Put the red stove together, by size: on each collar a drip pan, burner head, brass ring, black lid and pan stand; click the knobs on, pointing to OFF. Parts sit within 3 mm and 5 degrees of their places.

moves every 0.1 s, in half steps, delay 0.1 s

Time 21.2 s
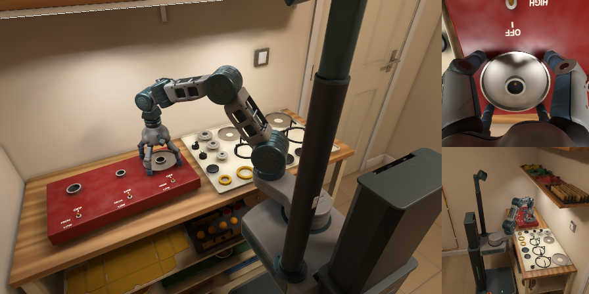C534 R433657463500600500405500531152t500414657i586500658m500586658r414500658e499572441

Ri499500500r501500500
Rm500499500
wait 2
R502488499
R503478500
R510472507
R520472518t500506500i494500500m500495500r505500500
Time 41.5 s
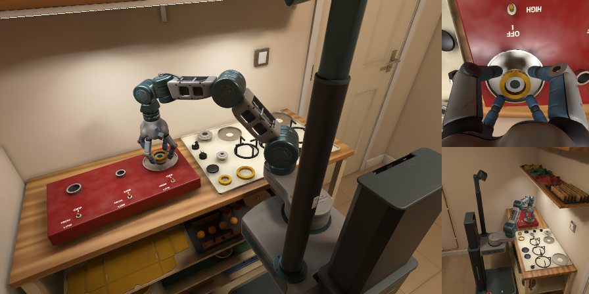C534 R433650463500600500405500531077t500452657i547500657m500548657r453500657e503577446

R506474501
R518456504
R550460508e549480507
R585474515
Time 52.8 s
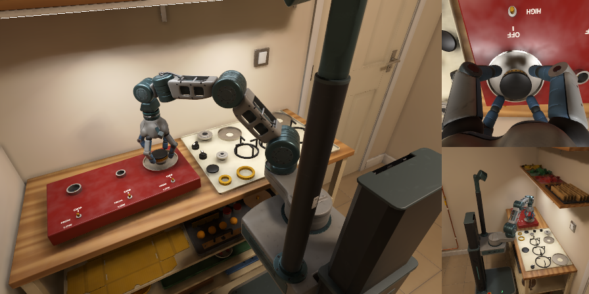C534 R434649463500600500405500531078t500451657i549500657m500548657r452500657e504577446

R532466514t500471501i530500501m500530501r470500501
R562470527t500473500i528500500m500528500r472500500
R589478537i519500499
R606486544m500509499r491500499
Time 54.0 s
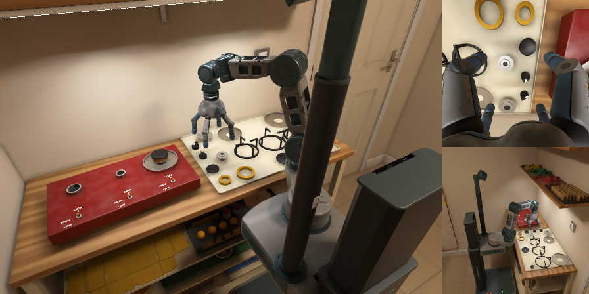C534 R489642487499600500405499531147t500417657i583500658m500583657r417500658e548563449

R613508547
R613508547
R611510548e559500497
R611512548e556502499
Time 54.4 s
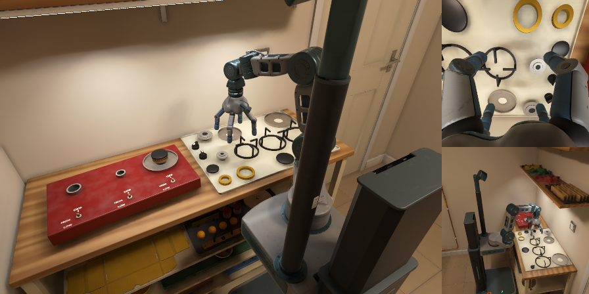C534 R513644497499600500405500531147t500417657i583500658m500583657r417500658e562561448

R612514545
R609516545502502499500
R604518546
R596520541
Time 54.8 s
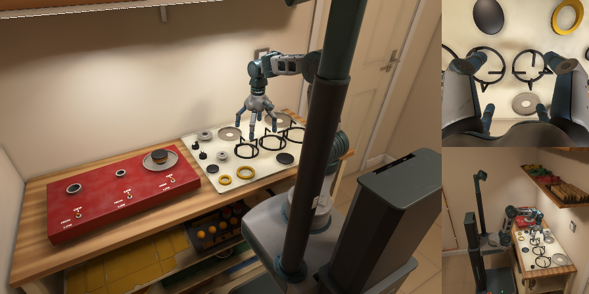C534 R536647506500600500405500531147t500417657i583500658m500583657r417500658e573562448

R585522535
R567522528
R550522521
R532522514
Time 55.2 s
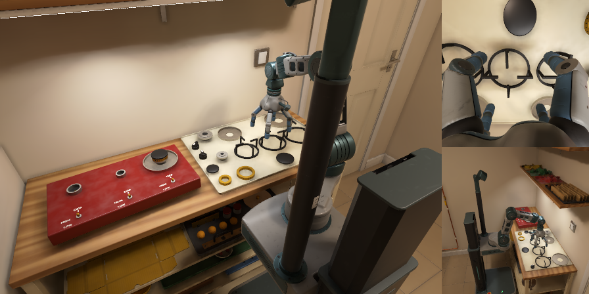C534 R553652513500600500405500532147t500417657i583500658m500583657r417500658e579562450

R517518507
hold
hold
hold
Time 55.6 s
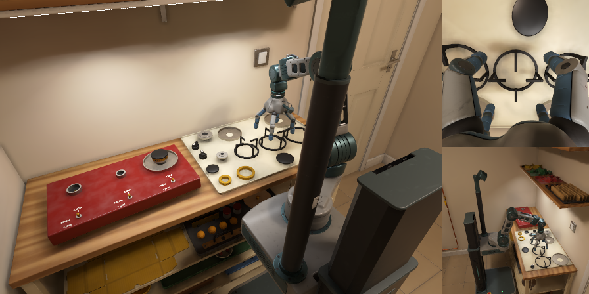C534 R556655515500600500405500532147t500417657i583500658m500583657r417500658e580563451

hold
R498518501t500502500i498500500m500498500r502500500
R497538500t500505501i492500502m500492502r508500502
R499552498t500501500i499500500m500498500r501500500
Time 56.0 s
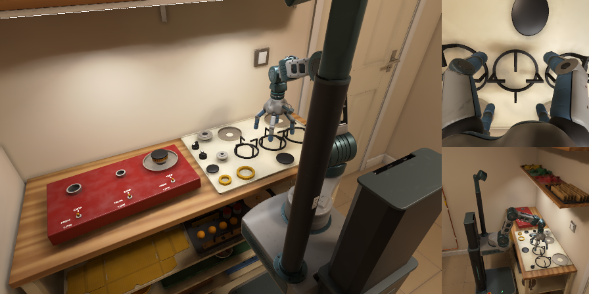C534 R556657515500600500405500532145t500418658i582500658m500582657r418500658e580563452

R499552498500502500500
R500548500i502500499m500503499
R500540500
R500530500m500501500
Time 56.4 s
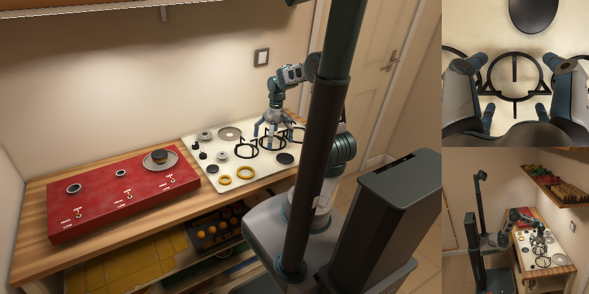C534 R556668515500600500406500533143t500419658i581500658m500581658r419500658e578565456

R500522500
R496512508
R493504515
R491500519
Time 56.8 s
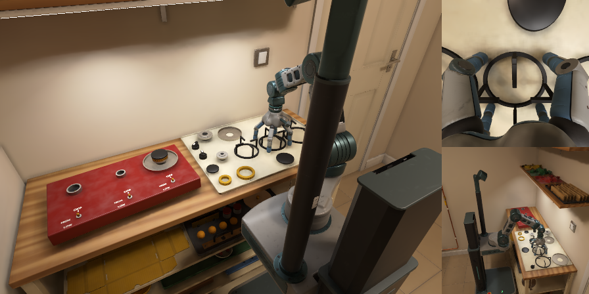C534 R555671516500600500405500533144t500419658i581500658m500581657r419500658e577566459

R490498520
R490500520
R490500520t500501500
R491500519
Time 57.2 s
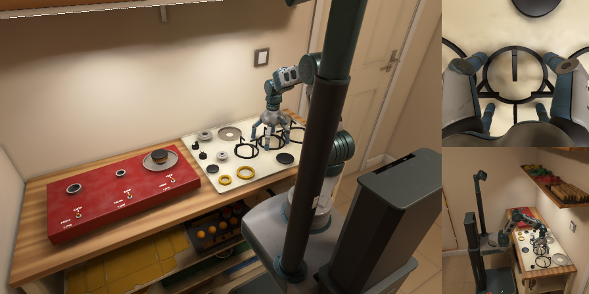C534 R553671520500600500405500533145t500418657i582500657m500581658r419500658e575568462

R491500519
R494500512
R498498504t500502500
R504484495500502500500
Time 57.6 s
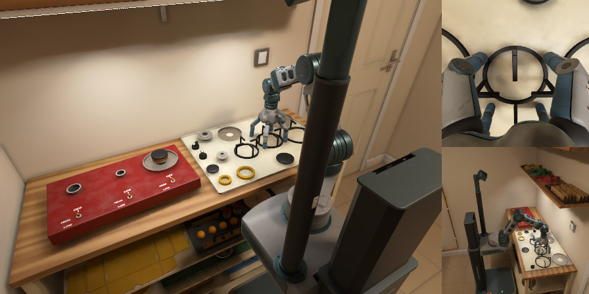C534 R552671523500600500405500533144t500418657i582500657m500581658r419500658e573569464

R506468488500506500500
R507454485500518500500t500500501
R505448486500532500500t500499500e516486471
R503446493500542500500e514490475
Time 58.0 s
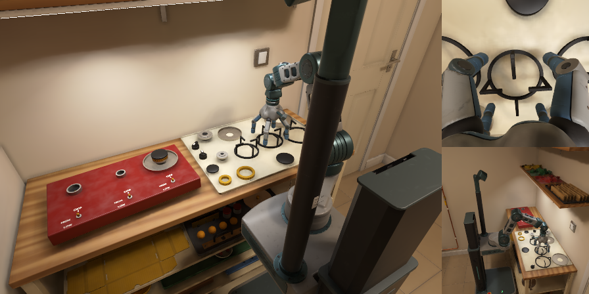C534 R553666521500600500408500538143t500420657i581500657m500581658r419500658e575567461

R502452496500550500500
R502466499500554500500
R500480500498552501500
R500490500498548501500
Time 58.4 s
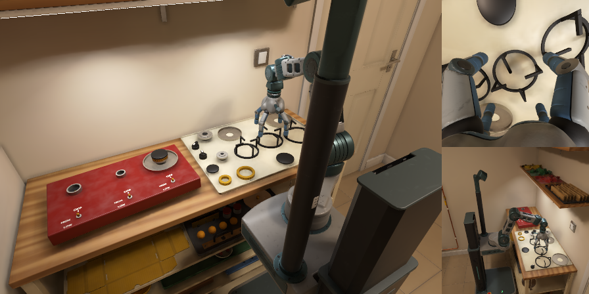C534 R554655520500600501430500571143t500419657i581500657m500581658r419500658e577565456

R500496500500544500500
R500500500500534500500
R500500500500524500500
R500500500500512500500
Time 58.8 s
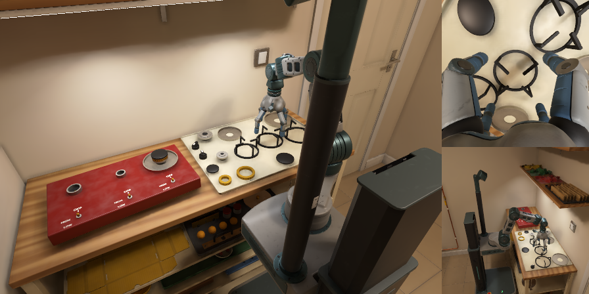C534 R554654520500600500451500587143t500419657i581500657m500581658r419500658e576564456

hold
R500500500500500500500
hold
hold
R500518500
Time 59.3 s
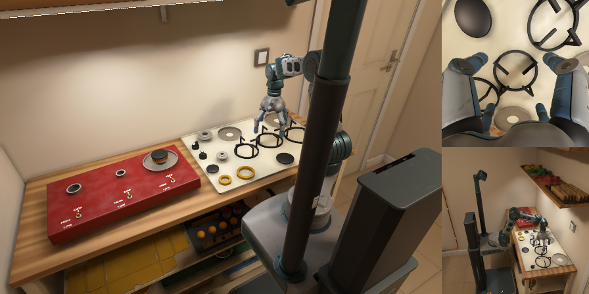C534 R554655520500600500456500590143t500419657i581500657m500581658r419500658e576564456

R500536503
R500544503
R500542500500498500500t500501500
R499532498t500511501i485500502m500485502r515500502
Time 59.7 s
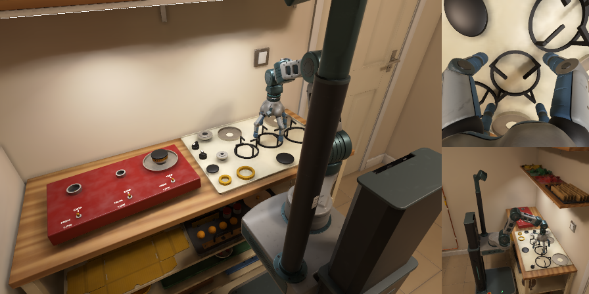C534 R553661520500600500456500590143t500419657i581500657m500581658r419500658e575565458

R500524500t500503500i497500500m500497500r503500500
R500512500t500514502i479500502m500479502r521500502
Rt500496500i505500499m500504499r496500499
Rm500506499r494500499
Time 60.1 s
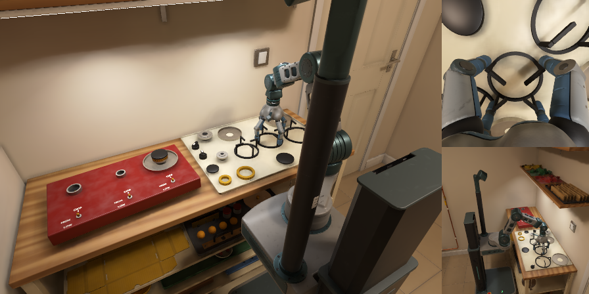C534 R553666520500600500455500589126t500427658i573500659m500572659r428500659e575566460

Rt500505500i492500500m500493500r507500500
Rt500529499i459500497m500459497r541500497
Rt500547493i433500484m500433484r567500484
Rt500550490i427500477m500428477r572500477
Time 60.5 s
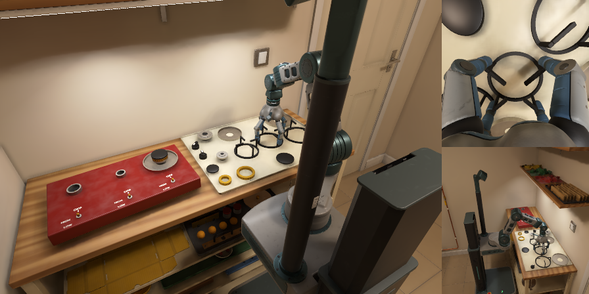C534 R553666520500600500455500589124t500428658i572500658m500571659r429500659e575566460

hold
Rt500548491
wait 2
R500474500
R499444498
R493420497
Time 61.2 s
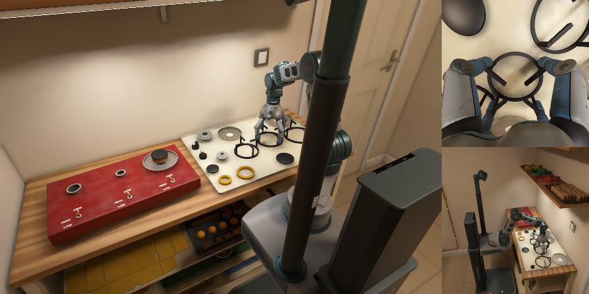C534 R553663520500600500455500589122t500429657i571500658m500570659r430500658e575566459

R481412491
R453418480
R423432465
R399450452
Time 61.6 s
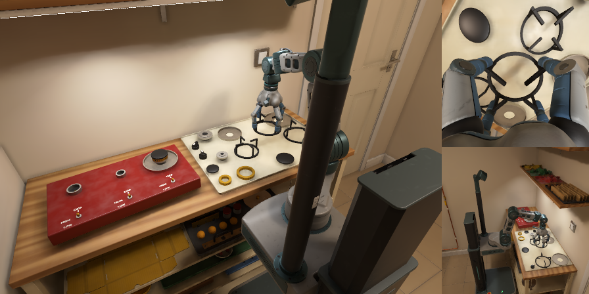C534 R547646517500600500455500589122t500429657i571500658m500570659r430500658e575563453

R391462448500498500500
R387470446e465498493
R385474447
R385478447498498501500
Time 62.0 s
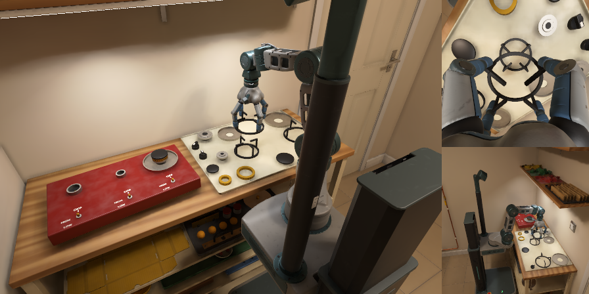C534 R524638506500600501455499589122t500429657i571500658m500570659r430500658e568561449

R384482445
R383486444
R384488445500498500500
R383490447
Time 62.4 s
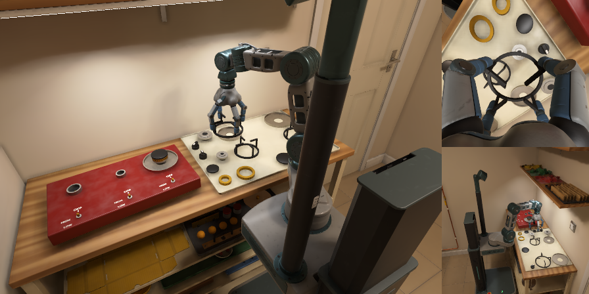C534 R500635494500600500454500589122t500429657i571500658m500570659r430500658e557561449

R384492445
R384492445
R384494445498498501500
R384498445
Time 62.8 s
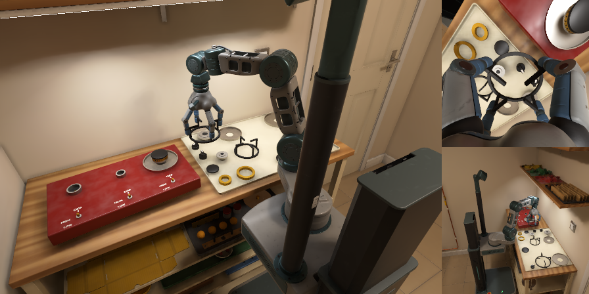C534 R478633484501600500453500588122t500429657i571500658m500570659r430500658e541563449

R384502445501496502500
R384504445e407530491
R385508447
R396516452
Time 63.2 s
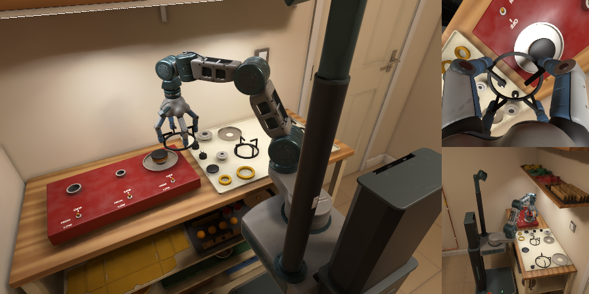C534 R450634471501600500452500588122t500429657i571500658m500570659r430500658e521568448

R410522457
R439536470
R468546486
R490544497
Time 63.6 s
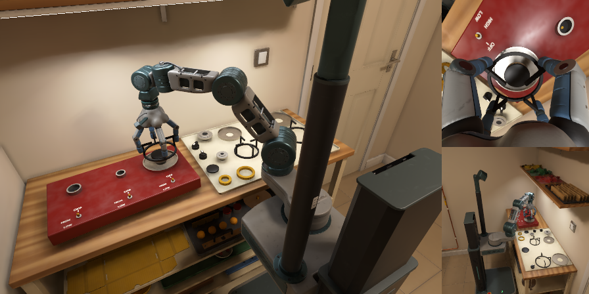C534 R434640464501600500452500588122t500429657i571500658m500570659r430500658e504574445

R499532498
R502516499500498500500
hold
R501498502
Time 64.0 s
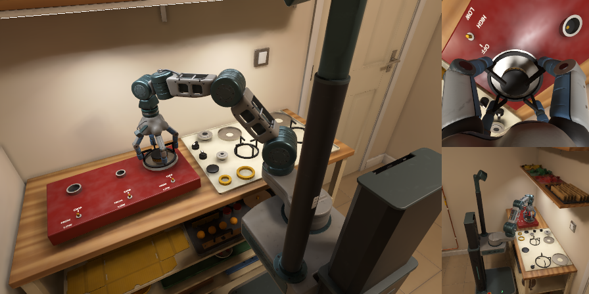C534 R433646463501600500451500587122t500429657i571500658m500570659r430500658e503576445

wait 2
Ri429501477r571501477
Ri429501477r571501477
Ri429501477r571501477
Ri429501477r571501477
Ri429501477r571501477
Ri429501477r571501477
Ri429501477r571501477
R502498499i429501477r571501477
R502500499t500549491i429501477r571501477
R502506499i429502477r571502477
R500510500i429502477r571502477
R500510500i429502477r571502477
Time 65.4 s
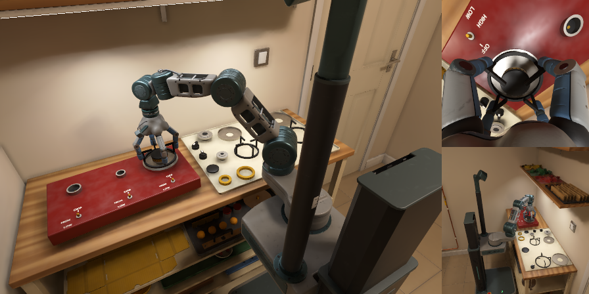C534 R433647463500600500451500587122t500429657i571500658m500570659r430500658e503576445

R500508500i429502477r571502477
R500510500i429502477r571502477
R502510499i429502477r571502477
R502510499i429502477r571502477
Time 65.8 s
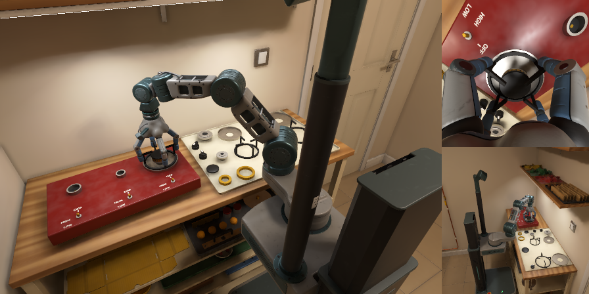C534 R433649463500600500451500587122t500429657i571500658m500570659r430500658e503576445

R500506500i429502477r571502477
R500502500i429502477r571502477
Ri429502477r571502477
Ri429502477r571502477
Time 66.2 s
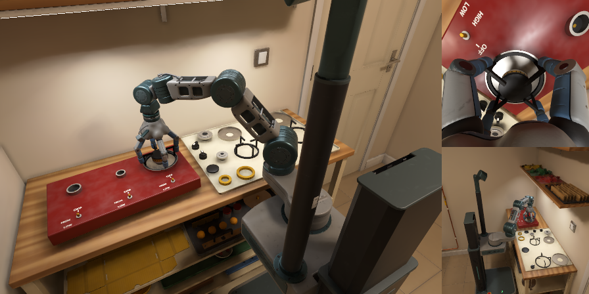C534 R433651463500600500451500587122t500429657i571500658m500570659r430500658e503576445

Ri429502477r571502477
R500502500t500535497i447502490m500447490r553502490
R500500500t500510500i484500500m500484500r516500500
Rt500499500i501500500m500501500r499500500
R500498500t500497500i503500500m500503500r497500500
Rt500494500i505500500m500505500r495500500
Rt500492500i508500500m500508500r492500500
Rt500494500i506500499
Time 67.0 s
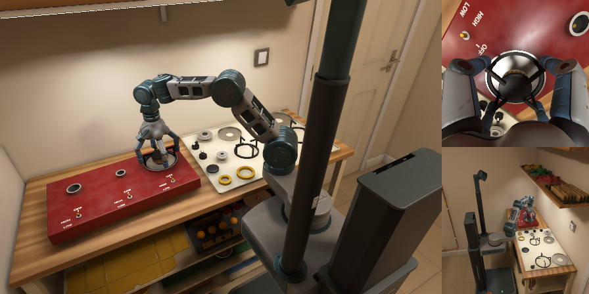C534 R433651463500600500451500587130t500425657i575500658m500574658r426500658e503576445

Rt500498500i503500499m500503499r497500499
R500484500m500501499
R500458500t500499500i502500500m500502499r498500499
R511440509500498500500t500488500i513500500m500513500r487500500
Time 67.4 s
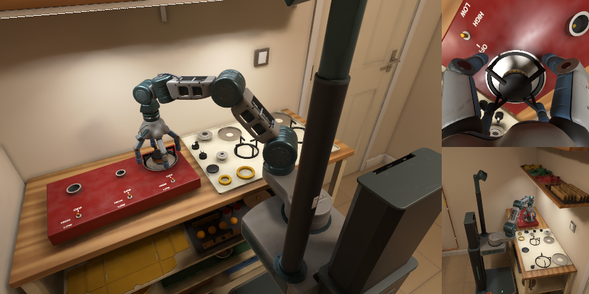C534 R433650463501600500451500587141t500420657i580500657m500580658r420500658e503576445

R530436521500494500500
R558448542500490500500
R583466561500488500500
R599482572500488500500
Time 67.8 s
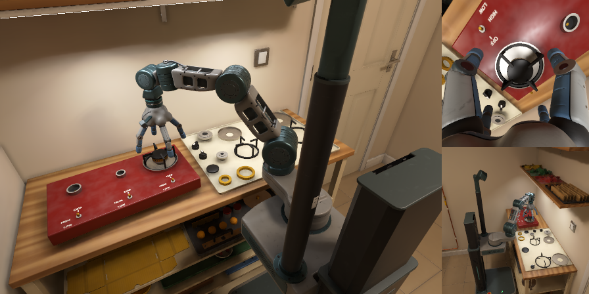C534 R437638466500600500448500586160t500409657i591500657m500591658r409500658e508572446

R607490576500488500500e587482531
R607496576499486498500
R608502578499486498500
R604506576500486500500
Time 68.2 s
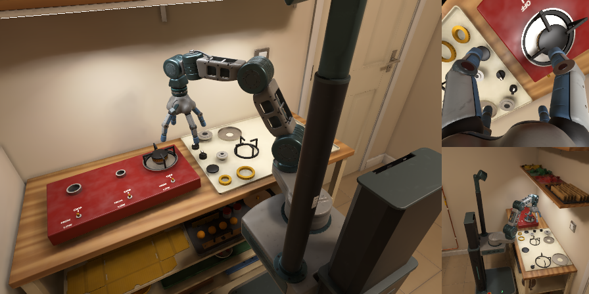C534 R461635483500600500440500580160t500408657i593500657m500593658r407500658e526568452

R604508575500486500500
R607508576499484498500
R606512579499484498500
R605514577502484499500
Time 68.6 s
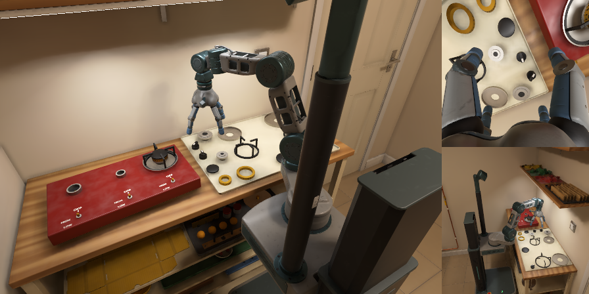C534 R483636499500600500431500572160t500408657i593500657m500593658r407500658e541566456

R607514576502484499500
R605514574500484500500
R604518576500484500500
R604520576502484499500
